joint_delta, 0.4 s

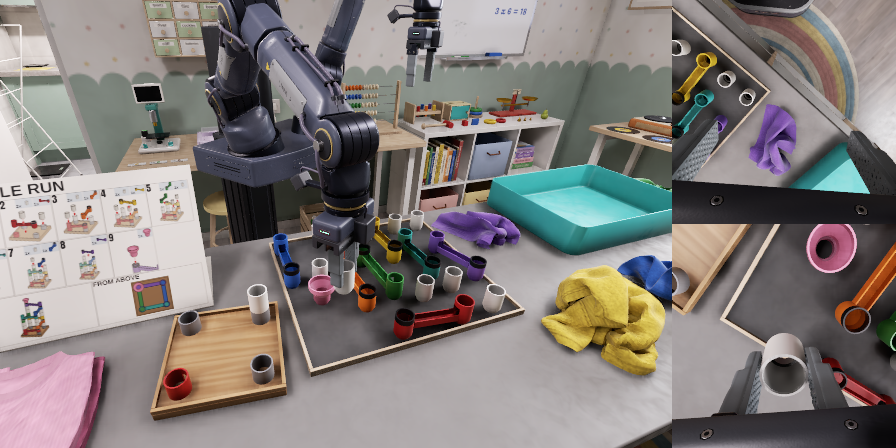R joints 19 53 -11 57 -11 62 -23, 553 -454 942, 1 0 -100, -4 100 0, 35. L joints -27 25 -4 85 -17 80 28, 431 99 1178, 0 0 -100, 0 100 0, 110. Torso joints 590. Base. Camera 794 -842 1298, -48 72 -50, 83 56 1

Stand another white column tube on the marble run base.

R576403502645492429399496 L500500500499500500500500 B500500500
